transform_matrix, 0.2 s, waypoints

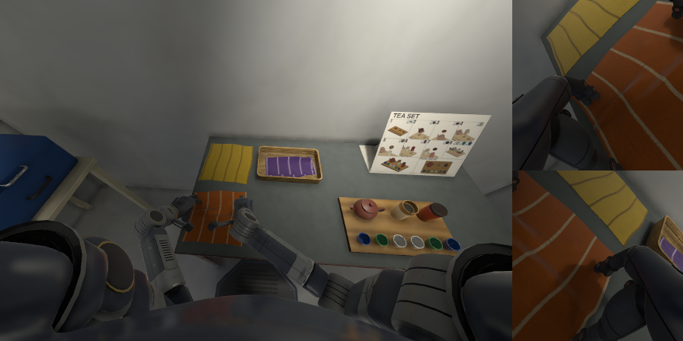R 352 81 28, 0 0 -100, 98 18 0, 88, tips 15 -6 125, 24 95 127, 6 99 126, -10 40 65, -21 39 60. L 346 288 28, 0 0 -100, -98 21 0, 90, tips 15 5 125, 24 -99 125, 6 -99 125, -10 -40 66, -22 -40 59. Base. Head 3 56. Camera 102 4 741, 56 3 -83, 5 -100 0
right matrix: -0.183 0.983 0.004 0.352 0.983 0.183 0.003 0.081 0.002 0.005 -1.000 0.028; gripper: 0.088; thumb: 0.015 -0.006 0.125; index: 0.024 0.095 0.127; middle: 0.006 0.099 0.126; ring: -0.010 0.040 0.065; little: -0.021 0.039 0.060
left matrix: -0.206 -0.978 -0.001 0.346 -0.978 0.206 0.002 0.288 -0.002 0.001 -1.000 0.028; gripper: 0.090; thumb: 0.015 0.005 0.125; index: 0.024 -0.099 0.125; middle: 0.006 -0.099 0.125; ring: -0.010 -0.040 0.066; little: -0.022 -0.040 0.059
base: 0.000 0.000 0.000
head: 0.050 0.976

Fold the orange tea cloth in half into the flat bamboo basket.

right matrix: -0.183 0.983 0.004 0.352 0.983 0.183 0.003 0.081 0.003 0.005 -1.000 0.027; thumb: 0.015 -0.005 0.125; index: 0.024 0.100 0.125; middle: 0.006 0.099 0.125; ring: -0.010 0.040 0.066
left matrix: -0.206 -0.978 0.000 0.346 -0.978 0.206 0.002 0.288 -0.002 0.001 -1.000 0.027; middle: 0.006 -0.100 0.126; little: -0.021 -0.040 0.059
